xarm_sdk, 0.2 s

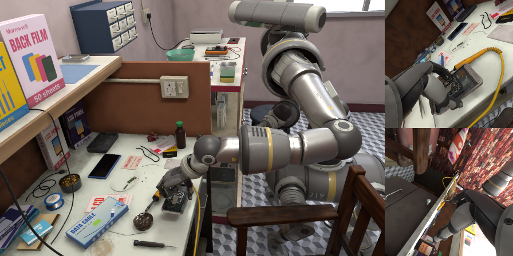R 385 225 788, 94 15 -31, -16 99 0, 56, tips 12 -7 104, 13 85 105, 5 37 62, -8 34 55, -18 33 50. L 555 556 818, 1 0 -100, -100 7 -1, 58, tips 13 -3 105, 20 -73 106, 5 -74 105, -9 -36 47, -19 -35 43. Camera 370 1133 1386, 19 -84 -50, -98 -19 -6
right.set_servo_cartesian([384.6, 225.1, 787.8, 179.7, 72.0, -171.0])
right.set_gripper_position(589)
right.move_thumb(12.4, -7.5, 104.1)
right.move_index(12.7, 85.3, 104.8)
right.move_middle(5.0, 36.7, 62.3)
right.move_ring(-8.0, 33.9, 55.3)
right.move_little(-18.0, 33.1, 50.3)
left.set_servo_cartesian([554.7, 556.4, 817.8, -179.5, -0.2, -93.9])
left.set_gripper_position(608)
left.move_thumb(13.2, -3.3, 104.8)
left.move_index(20.0, -73.5, 105.6)
left.move_middle(5.3, -73.6, 105.2)
left.move_ring(-8.9, -35.9, 47.1)
left.move_little(-18.5, -34.8, 42.6)

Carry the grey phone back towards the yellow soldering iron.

right.set_servo_cartesian([384.7, 225.0, 787.4, 179.8, 72.0, -170.9])
right.set_gripper_position(591)
right.move_thumb(12.5, -7.5, 104.2)
right.move_index(12.7, 86.1, 104.9)
right.move_middle(5.0, 36.8, 61.8)
right.move_ring(-8.0, 33.9, 54.9)
right.move_little(-17.9, 33.2, 50.3)
left.set_servo_cartesian([556.7, 581.7, 805.8, -179.6, 0.0, -88.2])
left.set_gripper_position(451)
left.move_thumb(13.2, -15.7, 105.1)
left.move_index(19.1, -67.4, 105.6)
left.move_middle(5.2, -68.5, 104.8)
left.move_ring(-9.0, -36.1, 47.0)
left.move_little(-18.1, -34.9, 43.0)
